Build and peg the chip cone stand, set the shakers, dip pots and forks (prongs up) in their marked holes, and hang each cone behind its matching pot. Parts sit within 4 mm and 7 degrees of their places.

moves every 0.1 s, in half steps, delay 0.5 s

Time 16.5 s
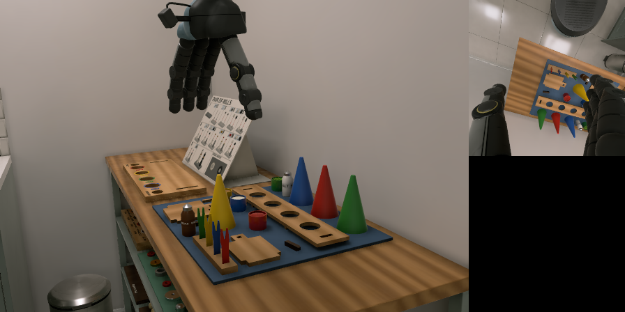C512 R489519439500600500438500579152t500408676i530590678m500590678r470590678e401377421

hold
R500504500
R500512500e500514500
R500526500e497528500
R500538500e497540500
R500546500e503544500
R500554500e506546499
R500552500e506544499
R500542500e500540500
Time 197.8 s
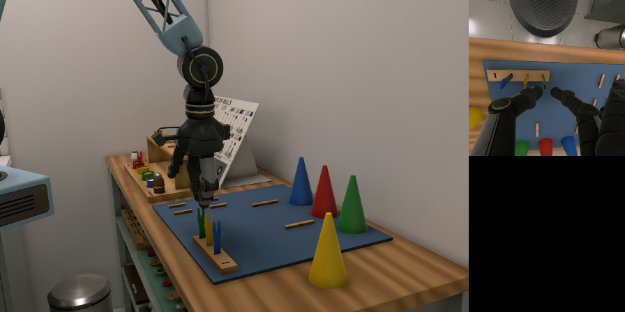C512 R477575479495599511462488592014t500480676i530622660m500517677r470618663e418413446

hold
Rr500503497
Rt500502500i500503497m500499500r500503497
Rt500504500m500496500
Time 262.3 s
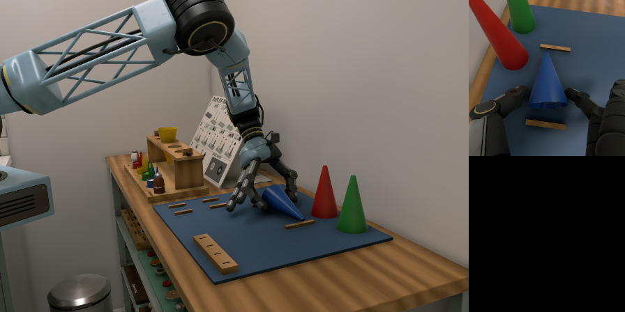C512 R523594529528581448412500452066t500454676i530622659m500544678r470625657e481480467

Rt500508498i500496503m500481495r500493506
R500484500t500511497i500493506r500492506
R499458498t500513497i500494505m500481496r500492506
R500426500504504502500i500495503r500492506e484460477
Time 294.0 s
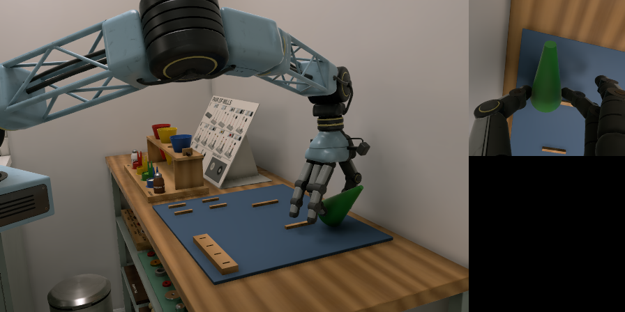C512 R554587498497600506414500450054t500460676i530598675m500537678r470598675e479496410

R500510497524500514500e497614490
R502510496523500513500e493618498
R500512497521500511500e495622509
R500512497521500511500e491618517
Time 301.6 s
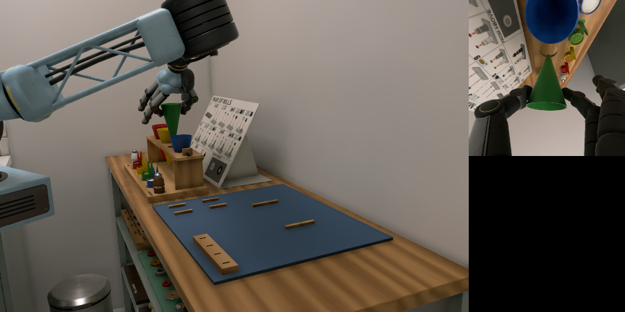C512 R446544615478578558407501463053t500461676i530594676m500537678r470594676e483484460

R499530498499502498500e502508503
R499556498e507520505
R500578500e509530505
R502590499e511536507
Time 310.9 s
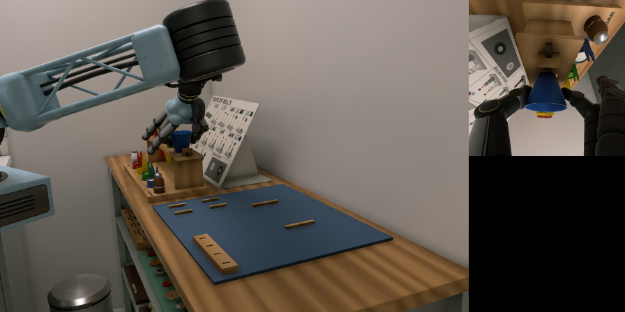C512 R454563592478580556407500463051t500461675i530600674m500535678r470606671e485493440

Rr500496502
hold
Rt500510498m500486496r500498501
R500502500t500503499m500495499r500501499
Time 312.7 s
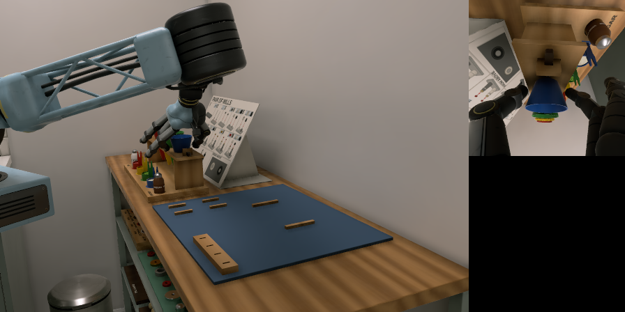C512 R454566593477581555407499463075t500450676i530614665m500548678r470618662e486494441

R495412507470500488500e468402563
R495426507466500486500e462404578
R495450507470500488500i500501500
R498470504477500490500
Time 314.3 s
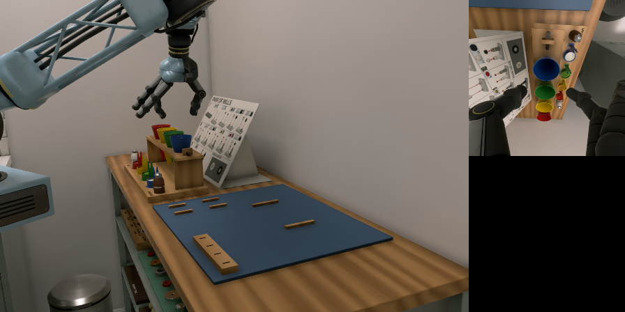C512 R454540594489595528407500463076t500449676i530625657m500548678r470624657e476467459

hold
hold
hold
hold
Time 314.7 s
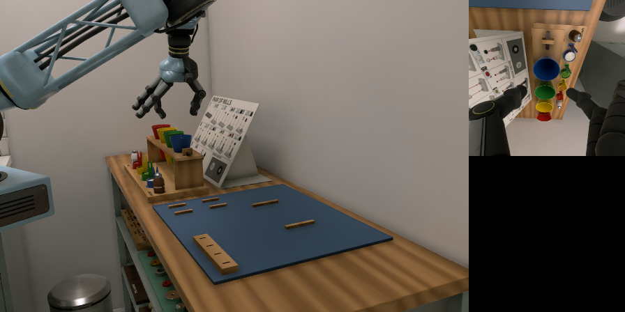C512 R454540594489595528407500463076t500449676i530625657m500548678r470624657e476467459

done
